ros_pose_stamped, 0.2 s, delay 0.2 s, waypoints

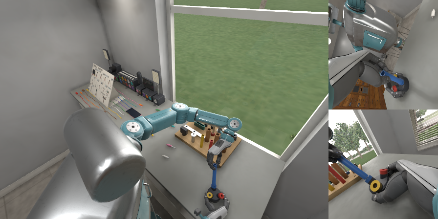R 459 156 18, -3 93 -37, 100 3 0, 60, tips 15 8 124, 24 84 125, 6 83 125. L 455 246 143, 2 -48 -88, 81 52 -27, 11, tips 15 -33 124, 24 -59 125, 6 -59 125. Base. Camera 286 -167 863, -11 75 -65, 99 9 -6
right_pose: {position: {x: 0.4585, y: 0.1557, z: 0.0180}, orientation: {x: -0.574, y: -0.595, z: -0.392, w: 0.405}}
right_gripper: {position: 0.0603}
right_thumb: {thumb_x: 0.0149, thumb_y: 0.0079, thumb_z: 0.1244}
right_index: {index_x: 0.0241, index_y: 0.0840, index_z: 0.1255}
right_middle: {middle_x: 0.0061, middle_y: 0.0825, middle_z: 0.1254}
left_pose: {position: {x: 0.4551, y: 0.2463, z: 0.1427}, orientation: {x: 0.440, y: 0.863, z: -0.218, w: 0.120}}
left_gripper: {position: 0.0114}
left_thumb: {thumb_x: 0.0149, thumb_y: -0.0330, thumb_z: 0.1242}
left_index: {index_x: 0.0237, index_y: -0.0595, index_z: 0.1247}
left_middle: {middle_x: 0.0062, middle_y: -0.0595, middle_z: 0.1253}
base: {forward: 0.0000, left: 0.0000, turn_left: 0.000}

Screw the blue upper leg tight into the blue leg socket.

right_pose: {position: {x: 0.4583, y: 0.1553, z: 0.0179}, orientation: {x: -0.574, y: -0.594, z: -0.392, w: 0.405}}
right_gripper: {position: 0.0450}
right_thumb: {thumb_x: 0.0170, thumb_y: 0.0295, thumb_z: 0.1224}
right_index: {index_x: 0.0231, index_y: 0.0729, index_z: 0.1245}
right_middle: {middle_x: 0.0058, middle_y: 0.0734, middle_z: 0.1241}
left_pose: {position: {x: 0.4562, y: 0.2459, z: 0.1425}, orientation: {x: 0.774, y: 0.585, z: -0.139, w: 0.200}}
left_gripper: {position: 0.0000}
left_thumb: {thumb_x: 0.0150, thumb_y: -0.0373, thumb_z: 0.1235}
left_index: {index_x: 0.0236, index_y: -0.0580, index_z: 0.1248}
left_middle: {middle_x: 0.0062, middle_y: -0.0569, middle_z: 0.1242}
base: {forward: 0.0001, left: -0.0001, turn_left: 0.000}
